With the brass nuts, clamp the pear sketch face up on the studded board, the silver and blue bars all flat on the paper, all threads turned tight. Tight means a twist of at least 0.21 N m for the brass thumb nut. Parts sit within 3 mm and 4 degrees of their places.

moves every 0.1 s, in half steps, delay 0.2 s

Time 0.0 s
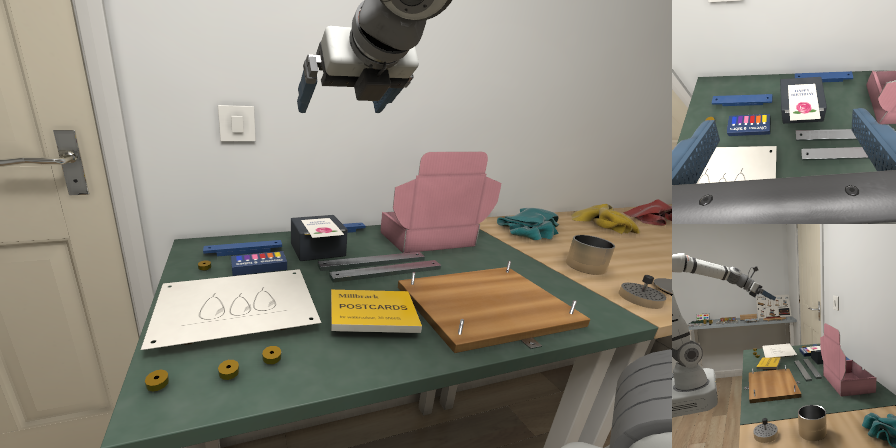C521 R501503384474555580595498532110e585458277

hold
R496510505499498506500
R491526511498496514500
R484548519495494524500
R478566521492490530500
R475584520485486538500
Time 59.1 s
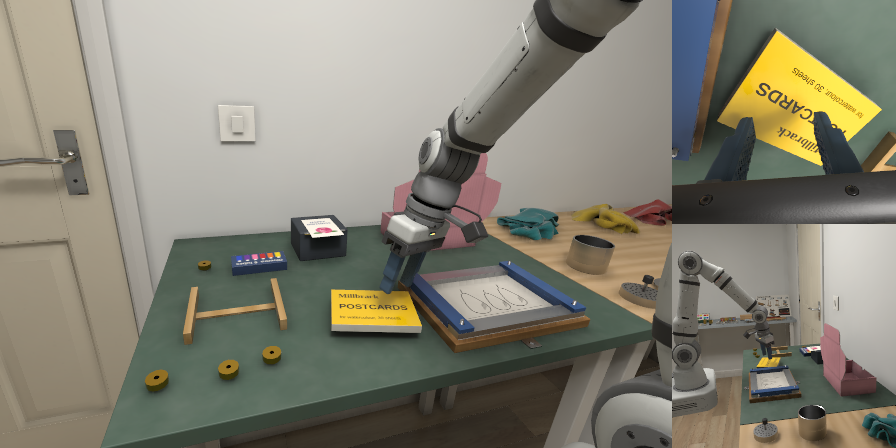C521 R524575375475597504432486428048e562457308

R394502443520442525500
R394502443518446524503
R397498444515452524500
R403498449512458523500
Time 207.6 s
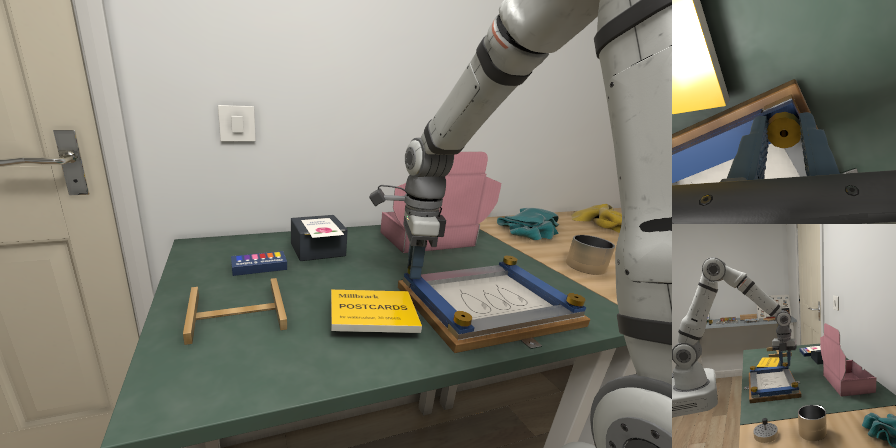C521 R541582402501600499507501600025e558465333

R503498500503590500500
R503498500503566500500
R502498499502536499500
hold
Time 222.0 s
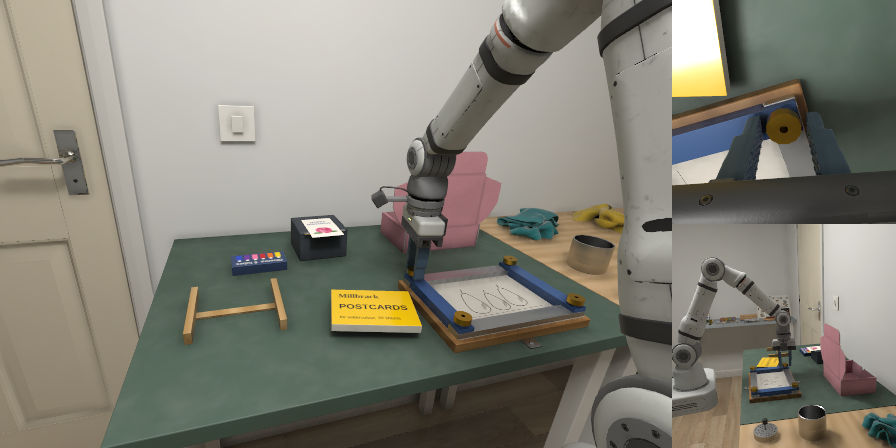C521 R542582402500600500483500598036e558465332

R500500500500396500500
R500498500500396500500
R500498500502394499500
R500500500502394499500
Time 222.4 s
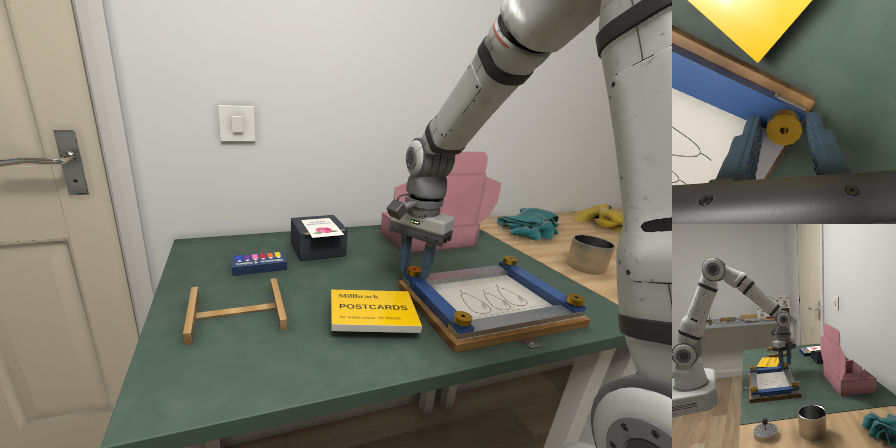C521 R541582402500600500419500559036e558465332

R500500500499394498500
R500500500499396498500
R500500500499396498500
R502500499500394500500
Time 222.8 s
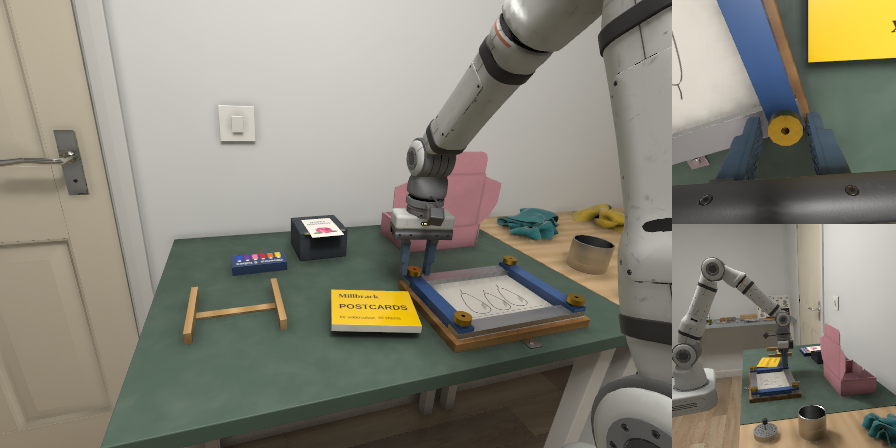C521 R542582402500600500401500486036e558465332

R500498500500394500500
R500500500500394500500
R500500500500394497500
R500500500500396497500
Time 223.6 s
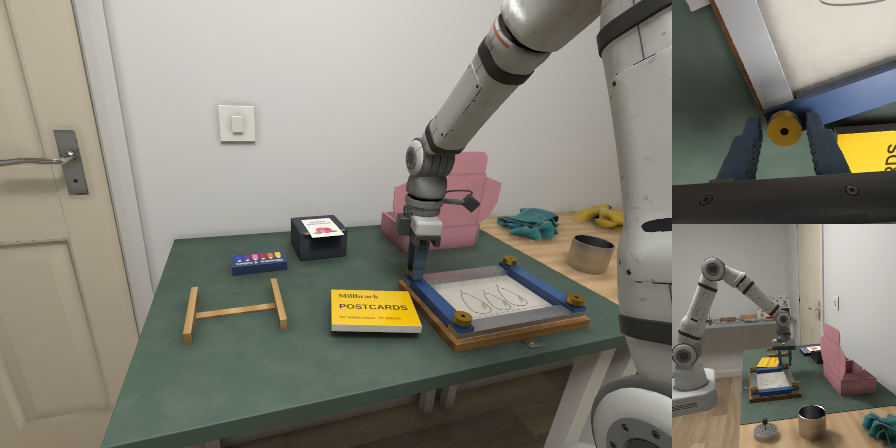C521 R541582402501600500502500400036e558465332

R500500500500442500480
R500500500500486500500
R500500500500530500500
R500500500501568502500
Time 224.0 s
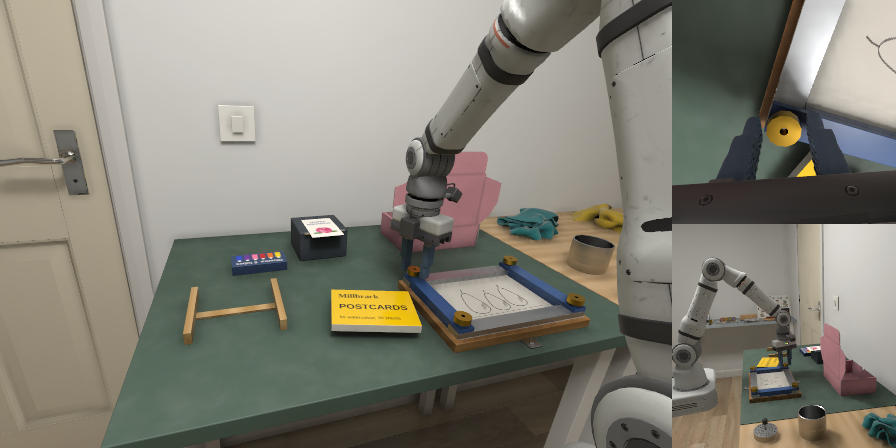C521 R542582402500600500566500425036e558465332

R500500500501592502500
R500500500501602502500
R500500500501604502500
R500500500501602502500
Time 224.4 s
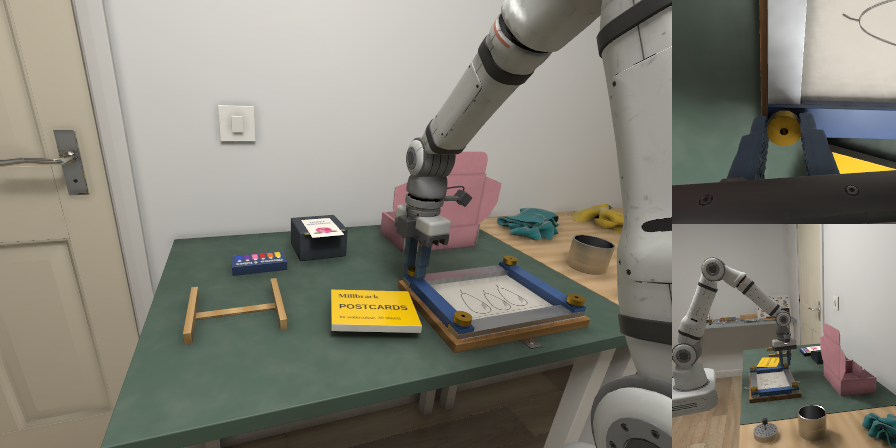C521 R541582402500600500530500405025e558465332

R500500500501602502500
R500500500501602502500
R501500502501602502500
R501500502501602502500
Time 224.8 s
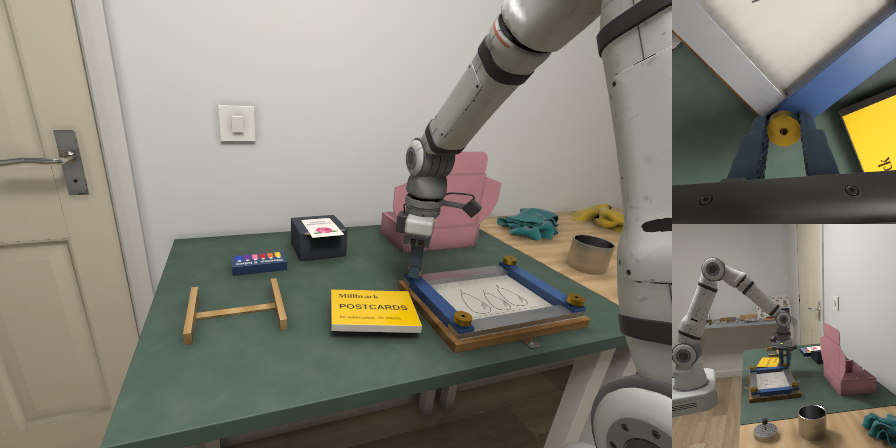C521 R541582402501600500457500410025e558465332

R501500502501604502500
R501500502501604502500
R501500502501602502500
R501498502501602502500
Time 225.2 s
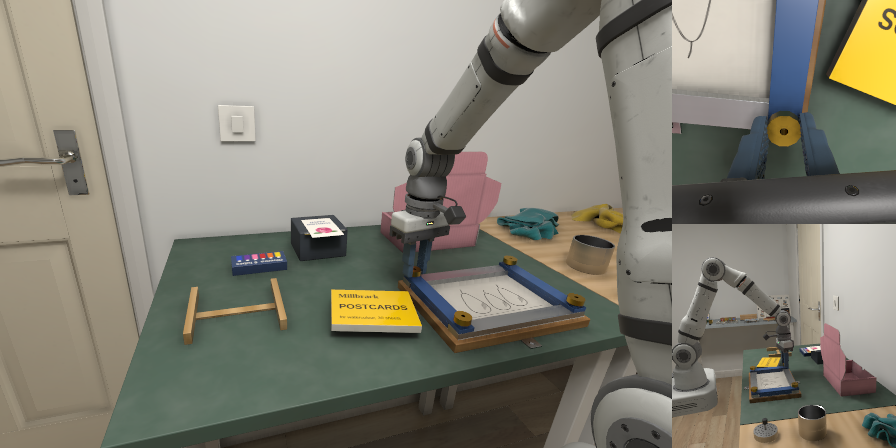C521 R541582401501600500407500463025e558465332

R501498502501602502500
R501498502503602500500
R501498502503602500500
R503498500503602500500
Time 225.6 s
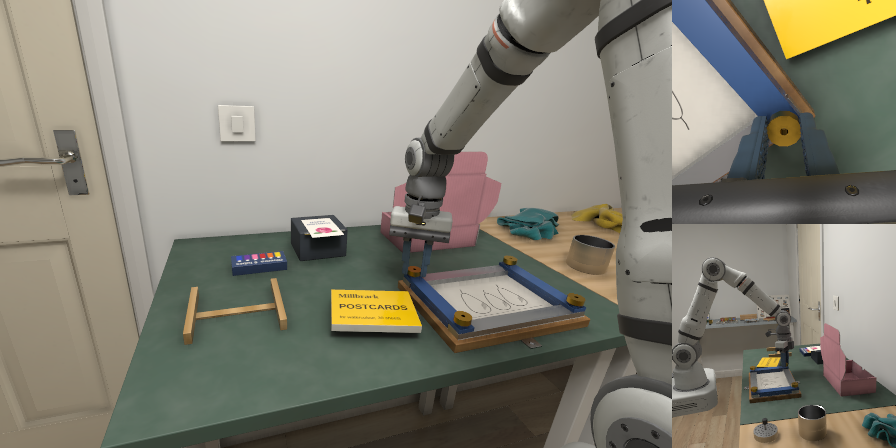C521 R541582401501600499407501536025e558465332

R503498500503600500500
R503498500503584500500
R503498500503562500500
R503498500503534500500
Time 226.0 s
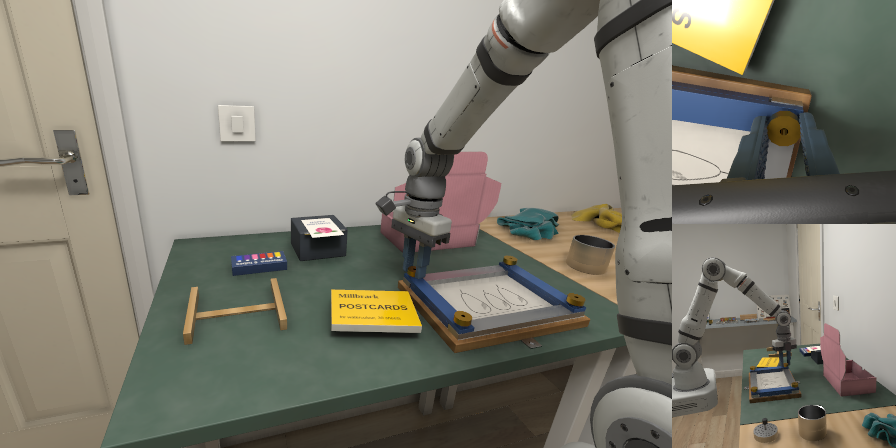C521 R541582401501600499455501590025e558465332

hold
hold
R503498500503526500500
R503498500503552500500
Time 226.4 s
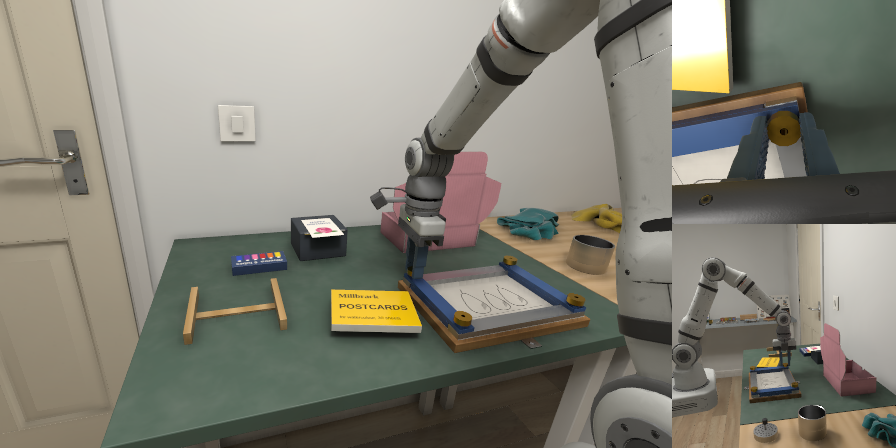C521 R541582402501600499483501599025e558465332

R503498500503558500500
R503498500503550500500
R503498500503530500500
R503498500502512499500
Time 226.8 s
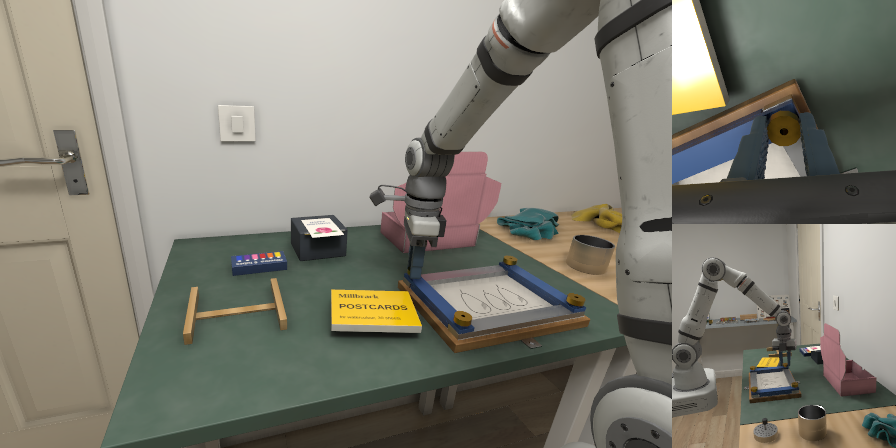C521 R541582402500600499512501599025e558465332

hold
hold
R503498500502516499500
R503498500502534499500
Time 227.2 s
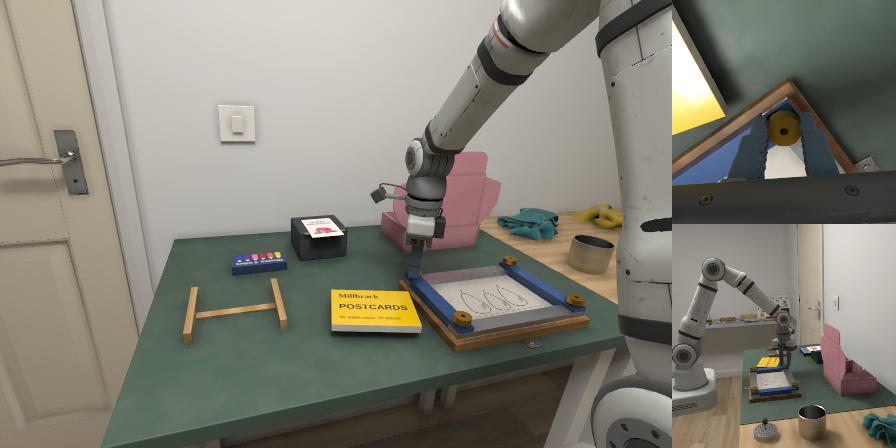C521 R541582402500600500526500597025e558465332

R503498500502538499500
R503498500500534500500
R503498500500522500500
hold
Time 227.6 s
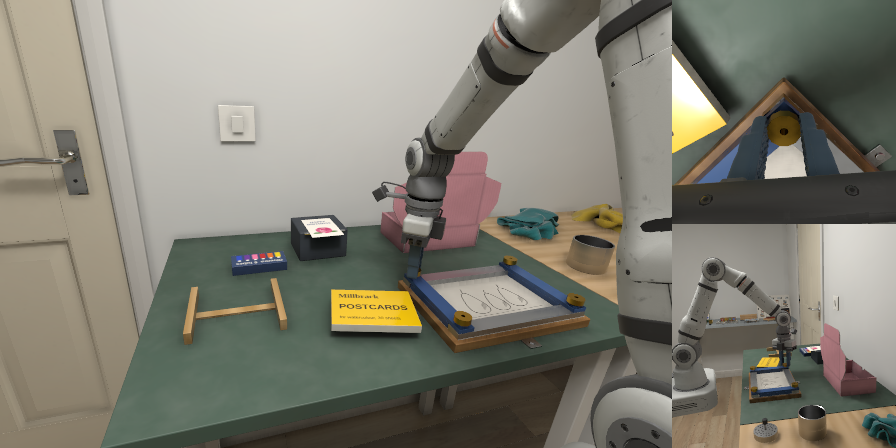C521 R541582402500600500543500590025e558465332

hold
R503498500500508500500
R503498500502516499500
R503498500502518499500
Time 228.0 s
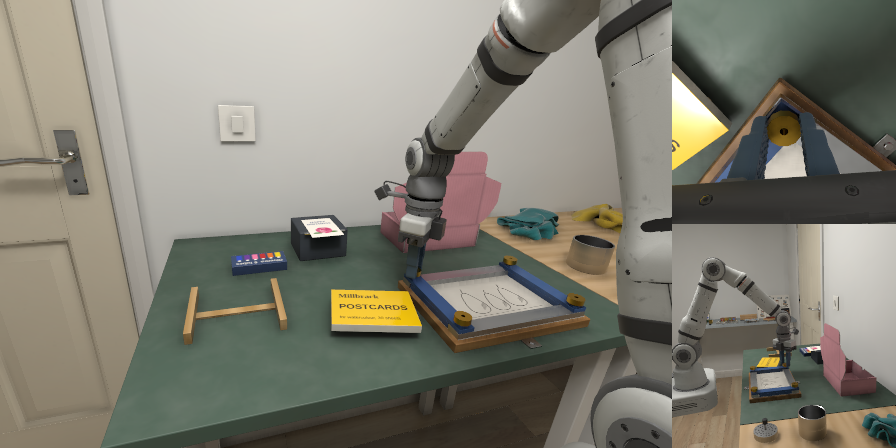C521 R541582402500600500551500586025e558465332

R503498500500516500500
hold
hold
R500500500500500500500
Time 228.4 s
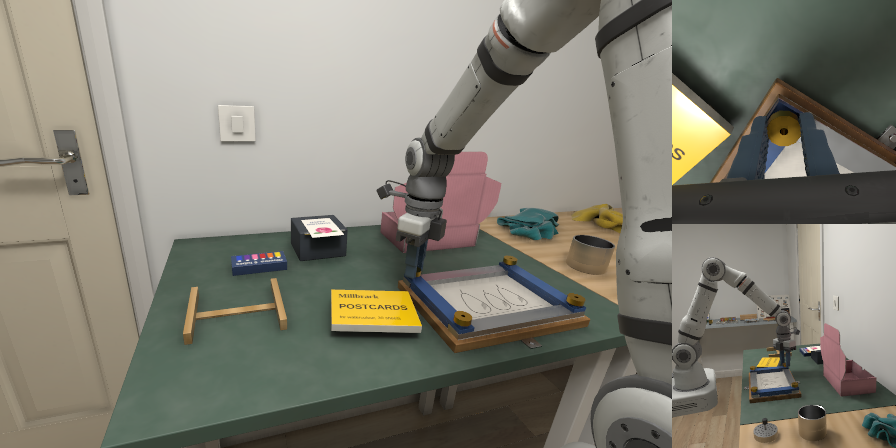C521 R541582402500600500560500580025e558465332

hold
hold
hold
R500500500500500500515
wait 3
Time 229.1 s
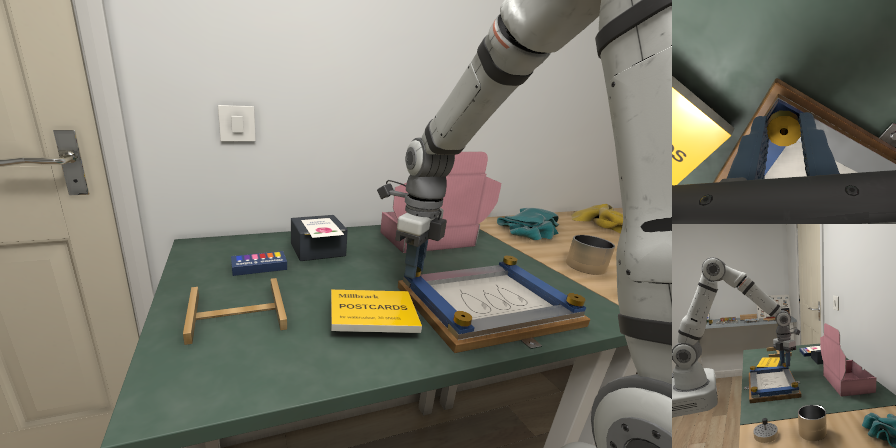C521 R541582402500600500561500579025e558465332

R500498500
R502484499500502500500
R503464500502502499506
R501450502510490500500
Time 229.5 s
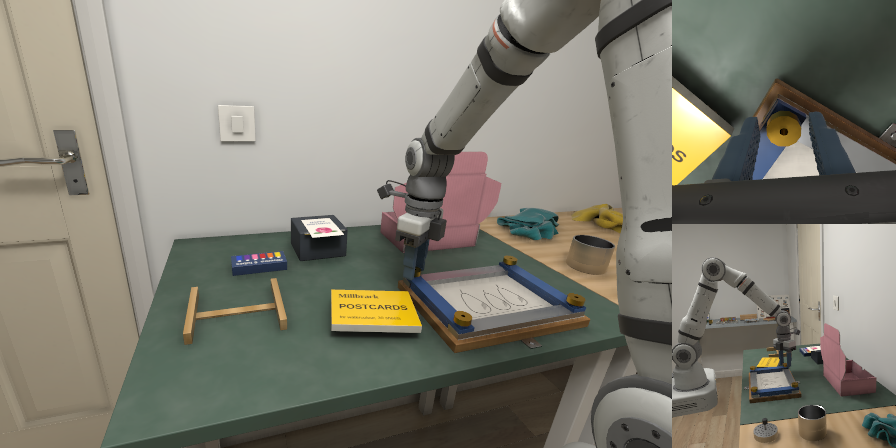C521 R541582402500600500561500579040e558465332

R500446503520476503508
R499446506530458503500
R499448508537446500506
R497450510541440495500
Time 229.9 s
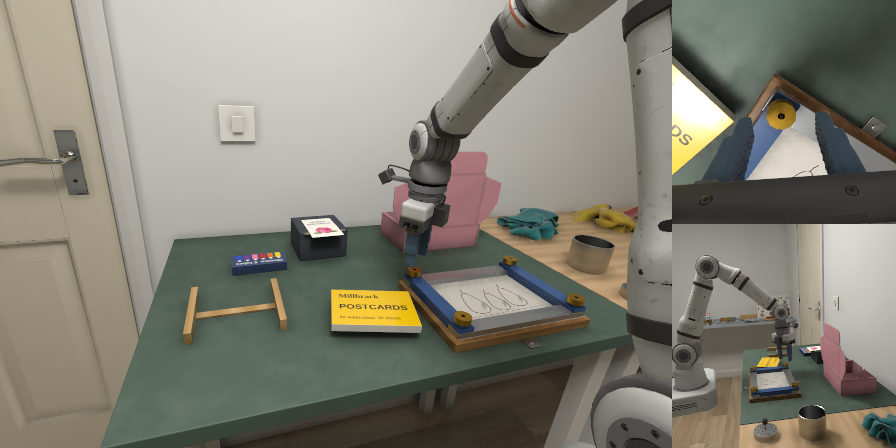C521 R541573402499600507555495584054e560461325

R497450510543438491500
R497450510545440487500
R499450508543444484500
R498452507539452482500
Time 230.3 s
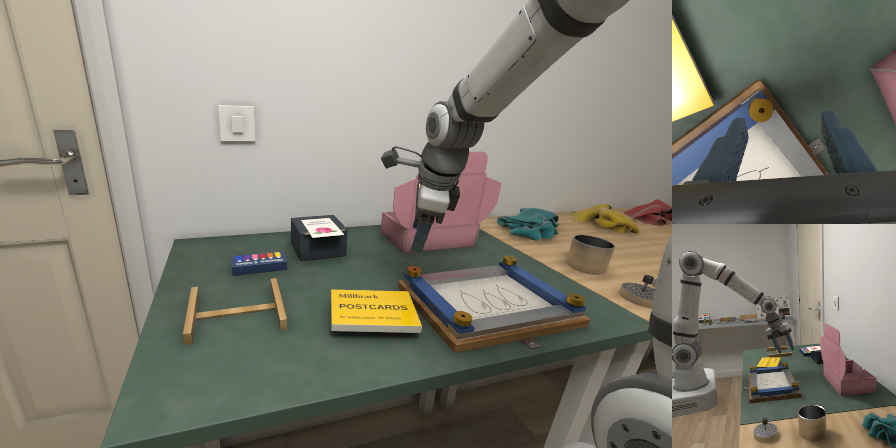C521 R541562404493594533516468593060e564457309

R499458506533462484500
R498462504523476488500
R500464503514488495500
R498476501
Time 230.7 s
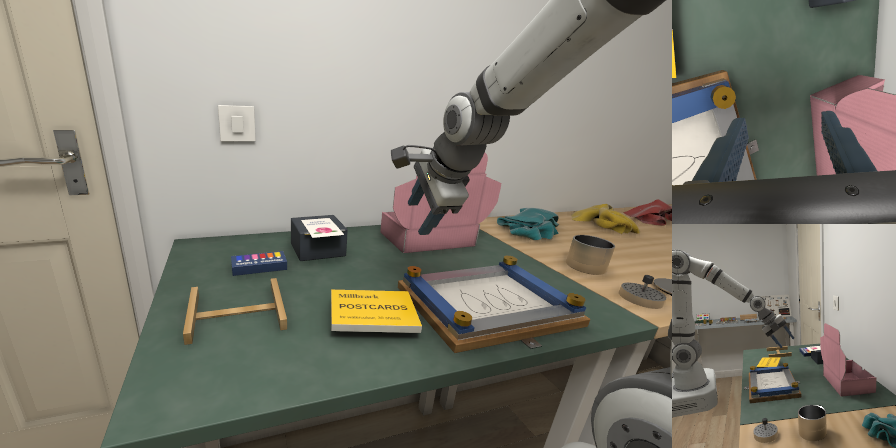C521 R541553406488582555478443579060e567456297

hold
hold
hold
hold
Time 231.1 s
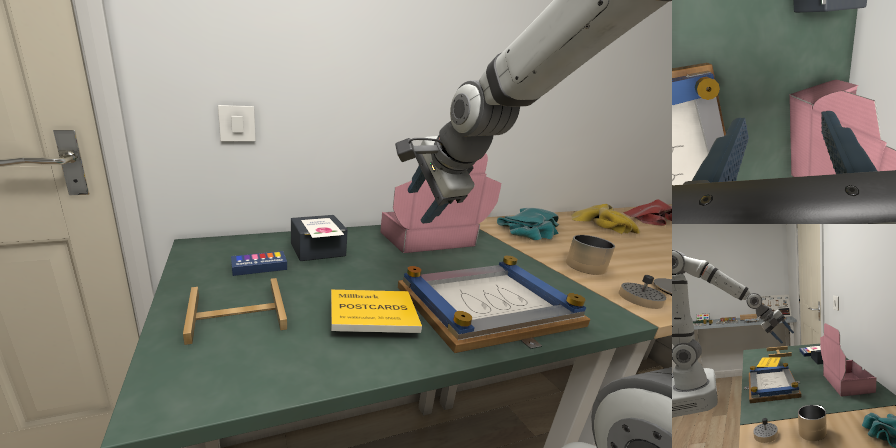C521 R540547406486579560473439575060e568456293

hold
hold
hold
hold
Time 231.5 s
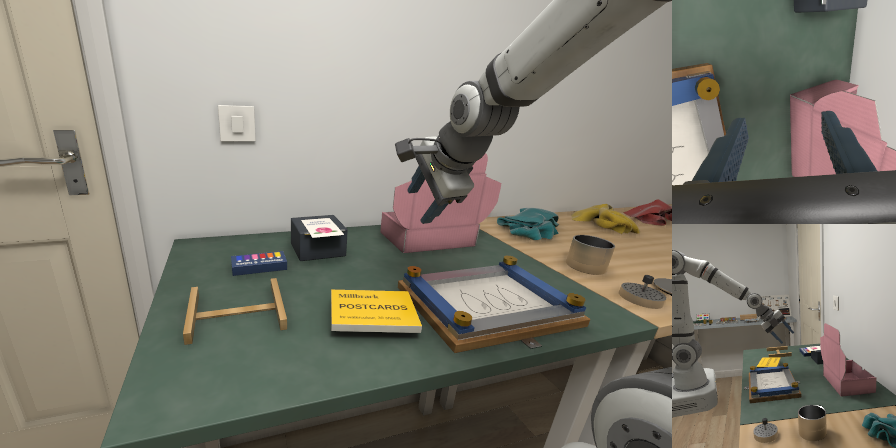C521 R540548406487579560473439575060e568456293

hold
hold
hold
hold
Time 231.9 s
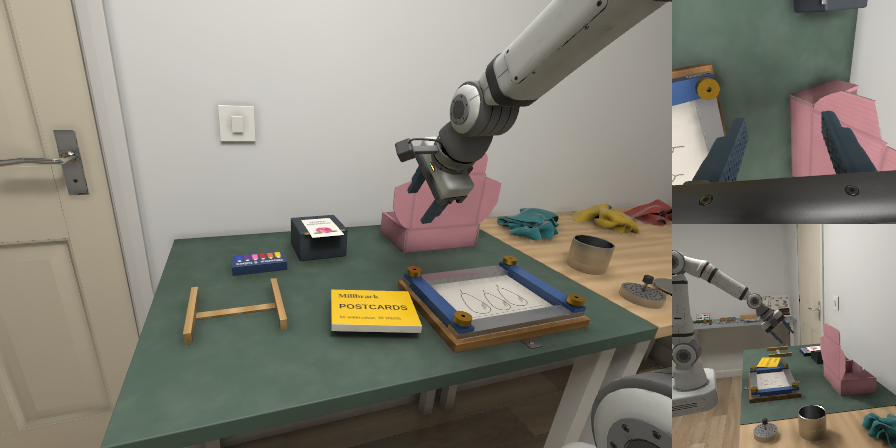C521 R540548406487579560473439575060e568456293

done
